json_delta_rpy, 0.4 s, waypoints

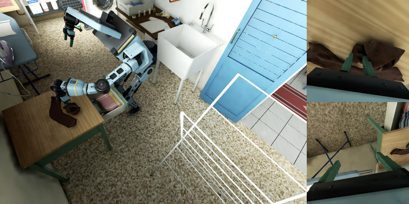R 406 -316 962, 41 0 -91, 0 100 0, 110. L 671 131 741, 7 4 -100, -18 98 3, 30. Base. Camera 645 1052 1806, -43 -40 -81, -77 62 10

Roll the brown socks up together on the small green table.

{"right": {"position": {"x": 0.0, "y": -0.1, "z": 0.0}}, "left": {"position": {"x": 0.1, "y": -1.6, "z": -4.9}, "rotation": {"roll": 0.4, "pitch": 0.3, "yaw": 0.3}}, "base": {"forward": 0.0, "left": -0.1, "turn_left": 0.0}}
